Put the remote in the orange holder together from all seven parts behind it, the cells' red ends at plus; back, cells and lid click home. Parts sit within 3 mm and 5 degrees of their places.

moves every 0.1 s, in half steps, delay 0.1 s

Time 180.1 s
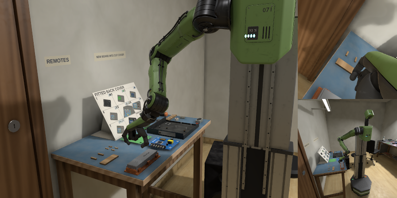C514 R482609499500600500415500552035t515512611i515582613m506543574r490540566e513517545

hold
R502486499499500503500
R502472499500500504500
R500466500501500506500
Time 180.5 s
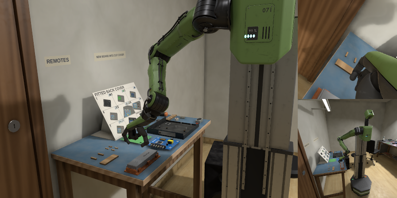C514 R482608499499600500415499552035t515512611i515582613m506543574r490540566e512516545

R500468500501500506500
R502468499499500505500
R503470501499500505500
R503480501
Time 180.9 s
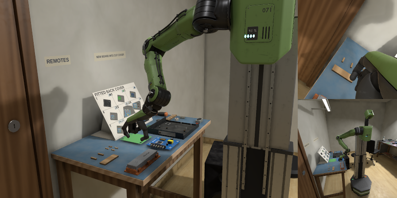C514 R482601499495600499415496552035t515512611i515582613m506543574r490540566e506510545

hold
hold
R500500500
hold
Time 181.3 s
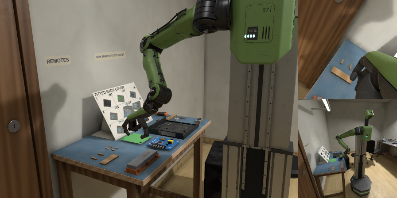C514 R482599499494600499415495552035t515512611i515582613m506543574r490540566e503507544

hold
hold
hold
hold
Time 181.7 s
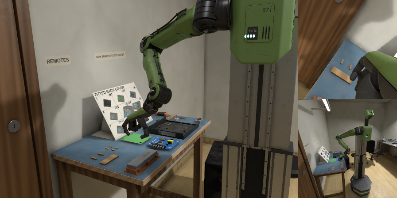C514 R482599499493600499415495552035t515512611i515582613m506543574r490540566e503507544

hold
hold
hold
hold
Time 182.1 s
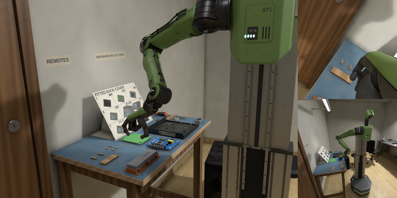C514 R482599499493600499415495552035t515512611i515582613m506543574r490540566e503507544

done
